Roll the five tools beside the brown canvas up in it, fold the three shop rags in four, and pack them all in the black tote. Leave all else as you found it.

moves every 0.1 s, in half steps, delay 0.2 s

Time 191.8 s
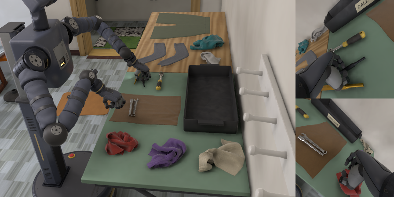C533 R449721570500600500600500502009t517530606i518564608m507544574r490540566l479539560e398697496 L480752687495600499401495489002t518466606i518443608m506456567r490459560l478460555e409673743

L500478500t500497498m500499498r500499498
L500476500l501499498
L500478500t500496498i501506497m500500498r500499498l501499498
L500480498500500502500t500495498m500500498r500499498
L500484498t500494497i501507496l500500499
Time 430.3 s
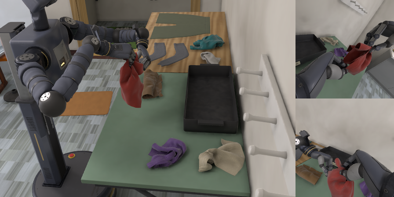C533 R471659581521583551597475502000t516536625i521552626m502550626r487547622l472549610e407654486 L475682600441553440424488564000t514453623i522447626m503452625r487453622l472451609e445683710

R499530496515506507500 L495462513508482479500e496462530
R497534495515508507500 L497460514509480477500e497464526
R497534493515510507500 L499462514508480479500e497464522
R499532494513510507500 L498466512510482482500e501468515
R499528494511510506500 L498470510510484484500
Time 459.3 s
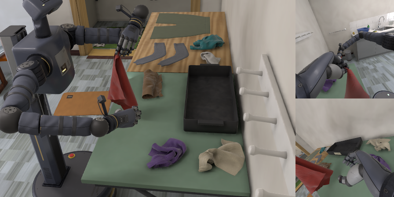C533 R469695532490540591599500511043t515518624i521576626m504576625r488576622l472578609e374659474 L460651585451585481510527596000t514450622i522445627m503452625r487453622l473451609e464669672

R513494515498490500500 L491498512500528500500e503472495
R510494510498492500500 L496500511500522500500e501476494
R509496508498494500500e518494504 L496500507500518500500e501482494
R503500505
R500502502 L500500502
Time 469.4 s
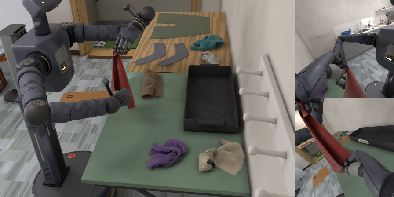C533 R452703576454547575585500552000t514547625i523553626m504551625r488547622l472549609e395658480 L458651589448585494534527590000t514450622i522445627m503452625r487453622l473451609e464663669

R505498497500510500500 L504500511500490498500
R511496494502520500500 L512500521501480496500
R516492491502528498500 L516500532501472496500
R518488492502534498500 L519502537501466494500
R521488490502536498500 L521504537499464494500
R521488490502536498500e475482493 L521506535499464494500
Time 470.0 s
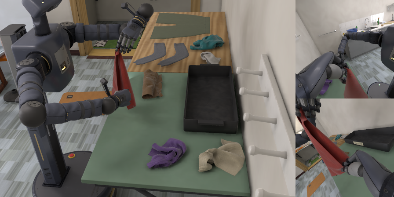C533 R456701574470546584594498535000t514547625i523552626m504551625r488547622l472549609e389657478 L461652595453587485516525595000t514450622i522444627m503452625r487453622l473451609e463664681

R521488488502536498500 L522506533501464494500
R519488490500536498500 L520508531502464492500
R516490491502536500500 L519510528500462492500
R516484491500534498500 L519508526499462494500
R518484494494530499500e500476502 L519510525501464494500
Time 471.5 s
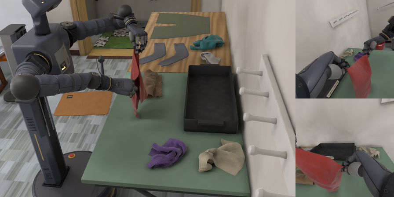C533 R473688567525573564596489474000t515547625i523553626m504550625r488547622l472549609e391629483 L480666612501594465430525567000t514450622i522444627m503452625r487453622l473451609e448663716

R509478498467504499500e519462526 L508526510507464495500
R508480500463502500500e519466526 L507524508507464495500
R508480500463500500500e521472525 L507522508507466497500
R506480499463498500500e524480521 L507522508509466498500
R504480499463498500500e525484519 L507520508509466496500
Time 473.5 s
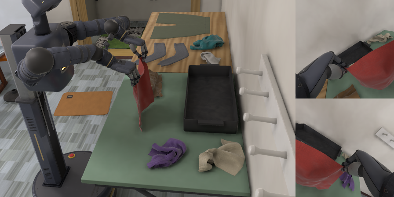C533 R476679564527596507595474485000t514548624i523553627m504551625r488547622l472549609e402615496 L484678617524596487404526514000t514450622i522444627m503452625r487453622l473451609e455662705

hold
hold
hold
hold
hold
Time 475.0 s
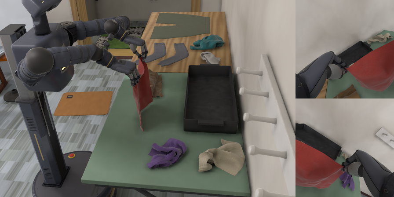C533 R476679564527596507595474485000t514548624i523553627m504551625r488547622l472549609e402615496 L484678617524596487404526514000t514450622i522444627m503452625r487453622l473451609e455662705

hold
hold
hold
hold
hold
hold
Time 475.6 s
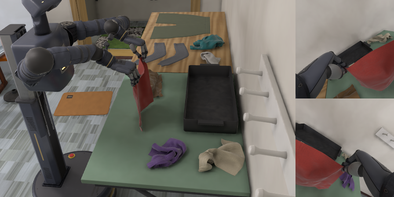C533 R476679564527596507595474485000t514548624i523553627m504551625r488547622l472549609e402615496 L484678617524596487404526514000t514450622i522444627m503452625r487453622l473451609e455662705

hold
hold
hold
R513498499498500500500e511490504 L515496499e498492502
R528496496e517490508 L529494496500500498500
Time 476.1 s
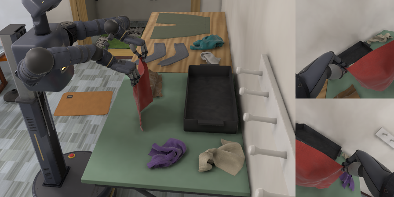C533 R476679564527596507595474485000t514548624i523553627m504551625r488547622l472549609e402615496 L484678617524596487404526514000t514450622i522444627m503452625r487453622l473451609e455662705

R542496493498500498500e517496508 L544496495
R551498490496498497500 L552500495501500496500
R558494488496500497500 L557498494
R555496489498500498500 L557498494499498496500
R557500490499500496500 L560498494499498494500
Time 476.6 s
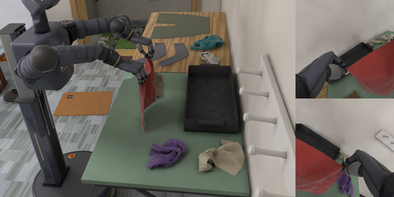C533 R488678562529596505595472486000t514548624i523553627m504551625r488547622l472549609e407614498 L496678616526596487405527515000t514450622i522444627m503452625r487453622l473451609e455661704

R562502488499500494500e525506516 L563502493499500494500
R566506487499500494500 L567504492499500496500
R566508487499500496500 L567508492499500496500
R555512489499500496500e527526508 L555512493499500494500
R539514492499500494500e523536499 L538516496499500494500
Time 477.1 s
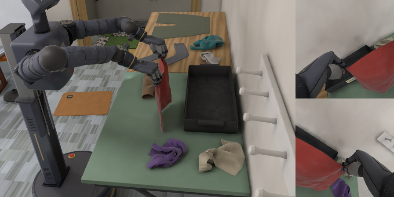C533 R503678559532595504594469486000t514548624i523553627m504551625r488547622l472549609e413616501 L512678614529595487406531514000t514450622i522444627m503452625r487453622l473451609e457662701

R511528496498500498500e514534493 L513528499498500498500
R490540500500500502500e508524493 L489540502500500502500e494512509
R477546503501500506500 L476546505501498506500
R468544506502500509500 L470544508500498508500
R462542504502500509500 L464542507500500508500
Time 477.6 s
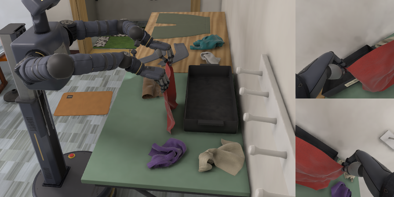C533 R508687558532595503594469487000t514548624i523553627m504551625r488547622l472549609e418624501 L516687614529595487406531514000t514450622i522444627m503452625r487453622l473451609e457666701

R458536505502500509500 L458536505502500509500
R452532506502502511500e495502495 L452532506502500511500
R449528508500500510500 L449528508502500511500
R449528508500500510500 L449528510502500511500
R449530508502500511500 L449528508502500511500
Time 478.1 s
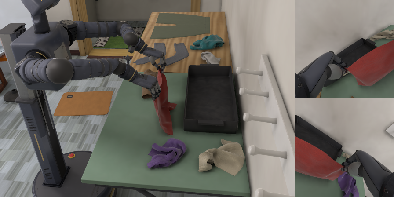C533 R497696559524597505596477486000t514548624i523553627m504551625r488547622l472549609e417627499 L506696615522597487404524514000t514450622i522444627m503452625r487453622l473451609e455670703

R451530508501500513500 L452530506501500513500
R452528506501500513500e496500497 L454530507503500513500e496504509
R454528507501500513500e496500497 L454528507504500511500
R453528509502500511500 L452528506502500511500
R451530508502500511500e497526487 L451530508501500513500
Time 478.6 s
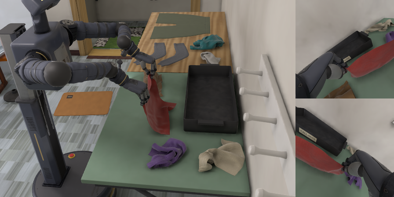C533 R482705561513599506598488486000t514549624i523554627m504551625r488547622l472549609e415628496 L491705618511599490402513515000t514450622i522444627m503452625r487453622l473451609e452673707

R452528506502500511500e495530485 L454528507501500513500
R456524505502500511500e497520493 L458524505502500511500
R462522506500500510500e499510494 L460522506502500509500
R468518506500500508500e500506498 L468518506502500509500
R477512503501500506500 L476514505
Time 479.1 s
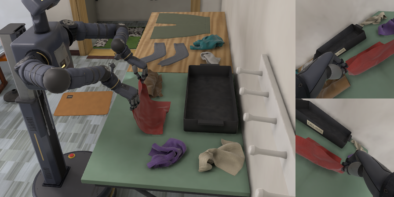C533 R470712563505600508599496485000t514549624i523554627m504551625r488547622l472549609e414633494 L479711619502600491401504515000t514450622i522444627m503452625r487453622l473451609e451675708

R487508501
L496502499500500502500
hold
R500498500
hold
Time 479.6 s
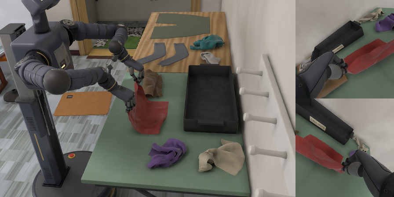C533 R466714564501600508599500485000t514549624i523554627m504551625r488547622l472549609e414634493 L475714620499600491401500515000t514450622i522444627m503452625r487453622l473451609e450677709

hold
hold
hold
hold
hold
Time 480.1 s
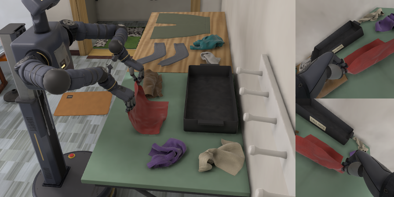C533 R466714564501600508599500486000t514549624i523554627m504551625r488547622l472549609e414634493 L475714620499600491401500515000t514450622i522444627m503452625r487453622l473451609e450677709

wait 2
R511502498500500502500e509492504 L512500502e498488502
R523502497501502504500 L526500503502502502500
R536504495501502504500 L540504506503502505500
R540506494501502506500 L546508506501502506500
R542506495501502506500 L549508502501502506500
R540510494503502507500 L546510504501502506500
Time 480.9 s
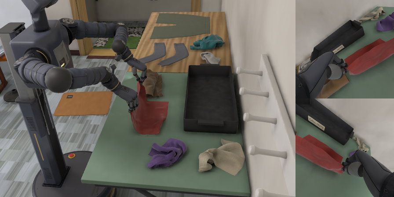C533 R470714563499600509599502485000t514549624i523554627m504551625r488547622l472549609e416633495 L480714621497600492401498516000t514450622i522444627m503452625r487453622l473451609e449675709

R538516496503502507500e519504516 L542516503501502506500
R538522496501502506500e523506519 L541524500502502509500
R538528496500502508500e523508519 L541530500502502509500
R536534495500502508500e523512519 L540532502501500506500
R534534495501502506500 L537534500501500506500
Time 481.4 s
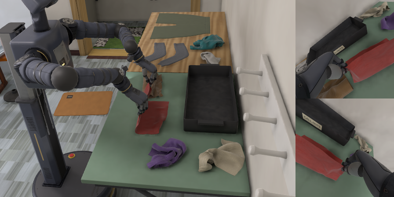C533 R481718562493599510598509483000t514549624i523554627m504551625r488547622l472549609e421634499 L492718621490599493402491518000t514450622i522444627m503452625r487453622l473451609e451675707

R532534494501502506500 L533534499501502506500
R530534494501502506500 L533534499501502506500
R528536494501500506500 L531534496501500506500
R526536495501500506500 L527534498503500505500
R522532494501502504500 L523532497501500504500
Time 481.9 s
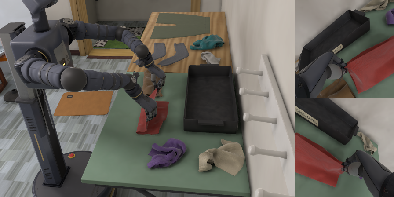C533 R490728560486598511597516482000t514549624i523554627m504551626r488547622l472549609e427639504 L501728621483598494403484519000t514450622i522444627m503452625r487453622l473451609e452678703

R517526495502502502500 L519528498501500504500
R511520496502500502500 L513520499
R505510497 L506510501
R502502498
hold
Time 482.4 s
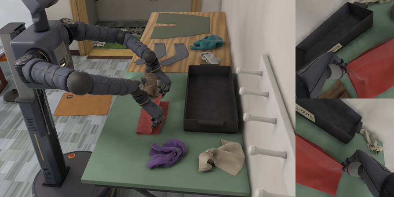C533 R495736559481597513596521482000t514549624i523554627m504551626r488547622l472549609e430645507 L507736621478598496404479519000t514450622i522444627m503452625r487453622l473451609e453680698

hold
hold
hold
R502506498499500504500 L504508499501500504500e500494492
R506514499501500506500 L509516498501500506500
R513526499502500509500 L515524497500498508500
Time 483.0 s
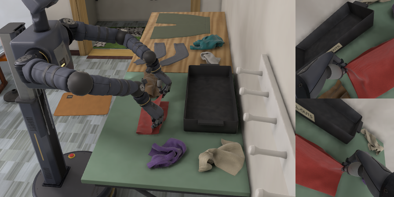C533 R496736559481597513596521482000t514549624i523554627m504551626r488547622l472549609e430645507 L507736621479598496404480519000t514450622i522444627m503452625r487453622l473451609e453681698

R515532497502500511500 L516530499502498511500
R513528497502500509500 L515528499502500511500
R511524498501500506500 L510526500502500509500
R506520499501500506500 L506520499
R504514499 L506514499500500502500
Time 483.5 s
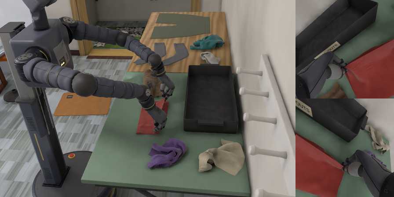C533 R498742559474596514594528482000t514549624i523554627m504552626r488547622l472549609e433649511 L511742620471596497406472518000t514450622i522444627m503452625r487453622l473451609e454681692

R502510500 L504508499500500502500
hold
hold
hold
R502498498t506536479
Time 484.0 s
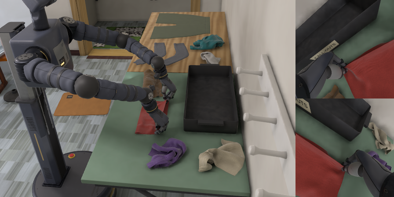C533 R499746559471595514593531482000t514549624i523554627m504552626r488547622l472549609e435652512 L512745620468595497407469518000t514450622i522444627m503452625r487453622l473451609e455682689

R504498499t505528485i496478490m501491495r500501500l500501500 L504502503t504478487i497522490m502507496r500499500l500499500
R507498497t502505496i498495497m500501498r500508500l499506500 L506500501t502498498i498508496m501497499r500492500l499492500
R509498498t501494500i498496498m500500499r500505500l500504500 L508498500t501508502i499503498m500496500r500493500l500494500
R513496499t501484501i499506499m500509500r500509500l500510500 L510496500500500498500t501520503i499493499m500489501r500490500l500488500
R513494499t501487501i498502498m501503500r500504500l500505500 L515494499t501517504i498500498m500492501r500496500l500496500
R513490497498500498500t501482500i498510498m501511500r500511500l500510500 L515490499500500498500t500524502i498493498m501484500r500492499l500493500
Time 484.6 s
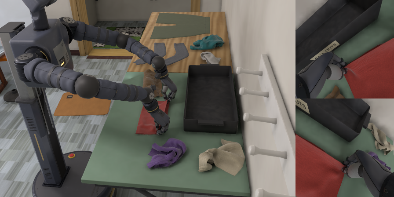C533 R501745558471595514593531482000t514545624i522555626m503554625r488553622l472554609e435653513 L513745620468595497407469517000t515450621i522442627m504450624r487446622l472445609e455682689

R513488497t500494500i500504500m500503500r500505500l500505500 L513488499501500496500t500505501i500498500m500495500r500496500l500497500
R507484497499498494500t500492500i500509501m500509500r500509500l501509500 L506484499499502494500t500506500i500492501m500492500r500490500l500492500
R500482500498494491500t500497500i501505501m500505500r500506500l500507500e496482491 L502482500498506491500t499501500m500497500r500493500l500493500
R498480500498494491500t500495500i500506500m500507500r500508500l500508500e493476492 L500480502498506489500t499504499i500494500m500495500r500492500l500492500
R498476500498494489500i500503500m500503500r500504500l500504500 L498478502498506489500t500501500i500498500m500499500r500498500l500497500e500490518
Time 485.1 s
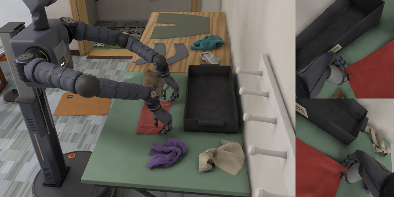C533 R504742557474596513595528483023t515528624i521565625m504565625r488564622l473566610e435652513 L516742620472596497406473519023t516473625i521435626m504434625r487435622l472434609e456681688

R496474497498494489500t500496500i500504500m500504500r500505500l500504500 L498474502498506491500t500504500i500496500m500496500r500496500l500495500
R498470500498492491500t500496500i500504500m500503500l500504500 L500470502498508491500m500497500l500497500
R496474499498494491500t500496500m500503500r500503500 L498474502500508492500t500505500i500496500m500496500r500496500l500496500
R496474499498494491500t500497500i500503500m500503500r500503500l500503500 L500472502500506492500t500502500r500498500
R496478497 L500478502499504494500t500503500i500498500m500498500r500498500l500497500
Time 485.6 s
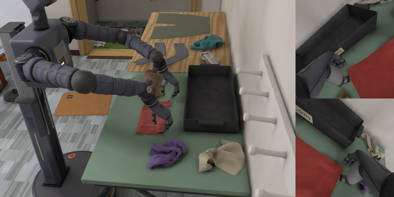C533 R504735557482598509598519489035t515522624i521572625m504572625r488572622l472575610e433646510 L516736621480598497405482525034t515477625i521429626m504429626r487428622l473426609e455679693

R498482498499496496500 L500482500499502496500
Lm500499500r500499500l500499500
hold
hold
R500500502
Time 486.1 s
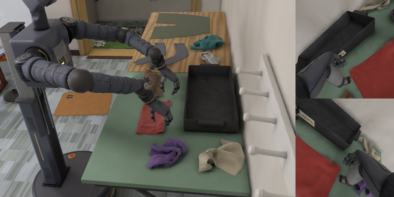C533 R503731556487599508599514492040t515520624i521574625m504575625r488575622l472577610e431643508 L517731621485599497405486528040t515481625i521426626m504426626r487425622l473423609e455677696

Rt500499500 L498498502
R497496505500490500500 L492492509498502500500
R494492511498480498500t500498500i500501500m500501500r500501500l500502500 L488486516494502499500i500499500m500499500r500499500
R490490516499472496500 L483480523490502498500
R489490522501464496500i500502500m500502500r500502500 L478476528488504498500t500501500l500499500
R489492524501462496500 L477476530488504498500
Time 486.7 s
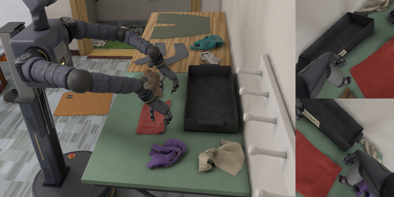C533 R503730558487599506599513502041t515519624i521575625m504575625r488575622l472578610e431643507 L515729623485599495405487529040t515481625i521426626m504425626r487425622l473423609e454677699

R488496526499462496500t500498500i500502500m500502500r500502500l500501500 L477476530490502498500
R488498526499462496500m500501500e502498502 L478476528488502499500
R488498528501460496500m500501500l500502500e502500502 L478476528488504499500i500499500m500499500r500499500
R488498530501460496500i500501500 L478478528488504498500
R488498530501462496500t501499500i500501500m500501500r500501500 L478480526488504498500
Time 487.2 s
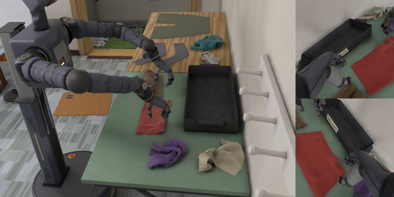C533 R499729566490599501591509540046t514516624i521577625m504577625r488578622l472580610e430642506 L508722631487598483406493533042t515481625i521425626m504425626r487424622l473422609e445675714

R489500530501462496500i500501500 L478480526488504499500
R489502534501462496500t500498500i500501500m500501500r500501500l500501500 L480480526487502501500
R487506542501462496500 L482480525485502501500
R488506549501462496500i500501500m500501500r500501500 L483482523485504501500
R487510550503460496500 L483482523485504501500
